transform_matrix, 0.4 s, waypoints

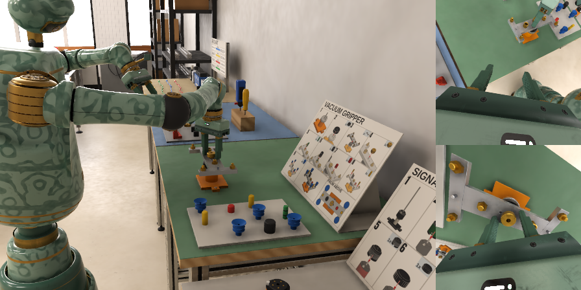R 563 -29 106, 0 3 -100, -50 87 2, 45. L 425 258 238, 44 -46 -77, -72 -70 1, 64. Base. Camera 151 -1218 555, 32 89 -32, 94 -34 0
right matrix: -0.869 -0.496 -0.001 0.563 -0.495 0.868 0.028 -0.029 -0.013 0.025 -1.000 0.106; gripper: 0.045
left matrix: 0.542 -0.718 0.437 0.425 -0.551 -0.696 -0.460 0.258 0.635 0.008 -0.773 0.238; gripper: 0.064
base: 0.000 0.000 0.000

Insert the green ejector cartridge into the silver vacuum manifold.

right matrix: -0.869 -0.495 0.006 0.563 -0.495 0.869 0.026 -0.029 -0.018 0.019 -1.000 0.122
left matrix: 0.542 -0.720 0.433 0.424 -0.555 -0.694 -0.458 0.258 0.631 0.008 -0.776 0.237
base: 0.000 0.000 0.001
